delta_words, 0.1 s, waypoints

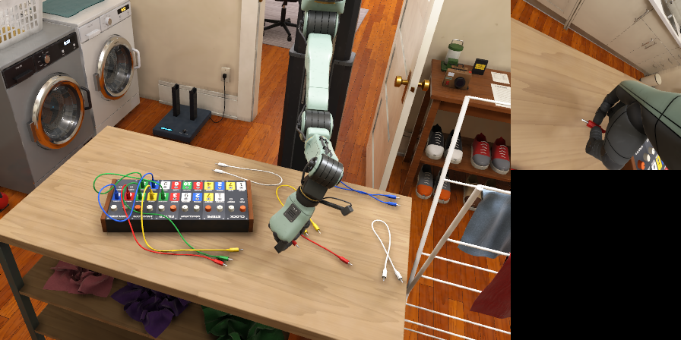R 154 921 894, 7 92 39, -75 31 -59, 0, tips 22 43 127, 26 66 130, 8 54 75, -13 51 68. Base. Camera 993, 4 60 80, 100 -6 0

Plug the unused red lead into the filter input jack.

R left 25 up 7 away 4 tipaway 3 ccw 4 tipright 3t502514493i502486491m500499501r500500500 B500500500
